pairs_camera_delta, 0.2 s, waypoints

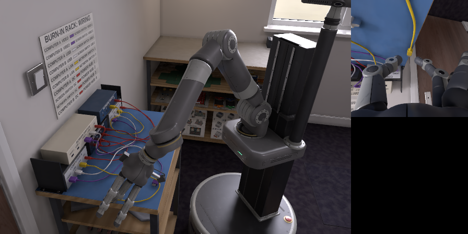R -202 247 940, -63 68 38, -2 48 -88, 31, tips 0 -31 176, 30 125 157, 0 23 178, -30 123 158. Base. Camera 756, 3 -85 -52

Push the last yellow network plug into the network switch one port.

position x=+0 y=+0 z=+1 grip=-24 thumb thumb_x=+0 thumb_y=+8 thumb_z=-3 index index_x=+0 index_y=-2 index_z=+1 middle middle_x=+0 middle_y=-12 middle_z=-5 ring ring_x=+0 ring_y=+0 ring_z=+0 | base forward=+0 left=+0 turn_left=+0.0
